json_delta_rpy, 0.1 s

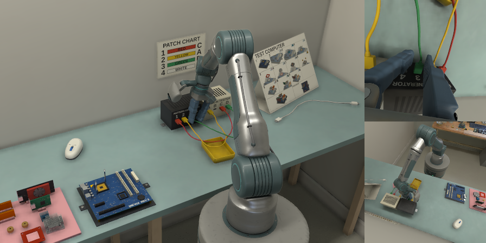R 631 -1 874, -4 21 -98, -22 95 22, 27. Base. Camera -843 512 1909, 79 -25 -56, -29 -96 2

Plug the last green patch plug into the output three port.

{"arm": {"position": {"x": -1.4, "y": -0.2, "z": 3.2}}}
